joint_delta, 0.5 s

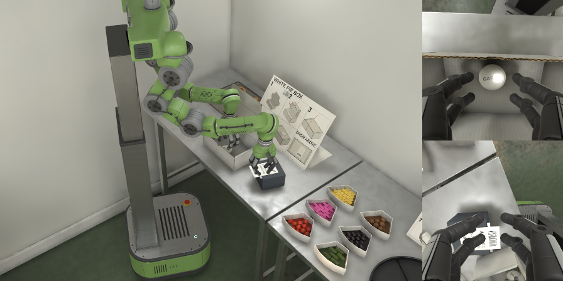R joints 27 -29 74 63 128 137 -79, 404 -366 164, 0 0 -100, -100 0 0, 24, tips 18 -20 147, 18 20 147, -18 20 147, -18 -20 147. L joints -44 -13 33 83 136 132 111, 327 -61 75, -6 -3 -100, -41 91 -1, 57, tips 19 37 146, 18 -37 147, -18 -36 147, -18 37 147. Torso joints 794. Base. Camera -122 -1708 1562, 17 74 -66, 97 -22 0

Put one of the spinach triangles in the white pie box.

R500489523486503496503501t500500500i500500499m500500499r500500499 L514447566543413618391522t500512500i500487500m500487500r500513500 T496
